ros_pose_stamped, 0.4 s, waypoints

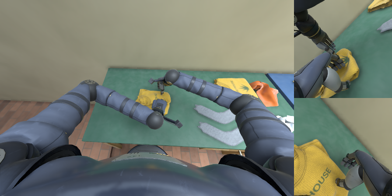R 538 -72 853, -14 -3 -99, 97 21 -14, 42, tips 15 18 125, 21 75 126, 4 76 125, -13 76 122, -28 78 110. L 383 -71 852, 16 -4 -99, -95 26 -17, 45, tips 15 -17 124, 21 -76 125, 4 -77 125, -13 -77 121, -28 -80 109. Base. Head 3 58. Camera 119 4 1415, 53 3 -85, 5 -100 0
right_pose: {position: {x: 0.5378, y: -0.0717, z: 0.8526}, orientation: {x: -0.627, y: -0.776, z: 0.054, w: 0.047}}
right_gripper: {position: 0.0425}
right_thumb: {thumb_x: 0.0149, thumb_y: 0.0180, thumb_z: 0.1247}
right_index: {index_x: 0.0209, index_y: 0.0751, index_z: 0.1256}
right_middle: {middle_x: 0.0039, middle_y: 0.0759, middle_z: 0.1254}
right_ring: {ring_x: -0.0127, ring_y: 0.0762, ring_z: 0.1217}
right_little: {little_x: -0.0279, little_y: 0.0783, little_z: 0.1096}
left_pose: {position: {x: 0.3830, y: -0.0712, z: 0.8521}, orientation: {x: -0.605, y: 0.792, z: -0.067, w: 0.052}}
left_gripper: {position: 0.0450}
left_thumb: {thumb_x: 0.0147, thumb_y: -0.0169, thumb_z: 0.1243}
left_index: {index_x: 0.0211, index_y: -0.0765, index_z: 0.1253}
left_middle: {middle_x: 0.0040, middle_y: -0.0774, middle_z: 0.1251}
left_ring: {ring_x: -0.0127, ring_y: -0.0771, ring_z: 0.1213}
left_little: {little_x: -0.0279, little_y: -0.0797, little_z: 0.1094}
base: {forward: 0.0000, left: 0.0000, turn_left: 0.000}
head: {pan: 0.052, tilt: 1.014}

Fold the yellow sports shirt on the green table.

right_pose: {position: {x: 0.5371, y: -0.0711, z: 0.8302}, orientation: {x: -0.627, y: -0.776, z: 0.053, w: 0.046}}
right_gripper: {position: 0.0427}
right_thumb: {thumb_x: 0.0142, thumb_y: 0.0176, thumb_z: 0.1242}
right_index: {index_x: 0.0210, index_y: 0.0747, index_z: 0.1250}
right_middle: {middle_x: 0.0039, middle_y: 0.0765, middle_z: 0.1254}
right_ring: {ring_x: -0.0126, ring_y: 0.0768, ring_z: 0.1217}
right_little: {little_x: -0.0278, little_y: 0.0789, little_z: 0.1096}
left_pose: {position: {x: 0.3831, y: -0.0738, z: 0.8293}, orientation: {x: -0.604, y: 0.793, z: -0.070, w: 0.051}}
left_gripper: {position: 0.0440}
left_thumb: {thumb_x: 0.0148, thumb_y: -0.0171, thumb_z: 0.1243}
left_index: {index_x: 0.0211, index_y: -0.0758, index_z: 0.1253}
left_middle: {middle_x: 0.0040, middle_y: -0.0775, middle_z: 0.1250}
left_ring: {ring_x: -0.0126, ring_y: -0.0773, ring_z: 0.1213}
left_little: {little_x: -0.0278, little_y: -0.0791, little_z: 0.1094}
base: {forward: 0.0001, left: 0.0000, turn_left: -0.001}
head: {pan: 0.049, tilt: 1.014}
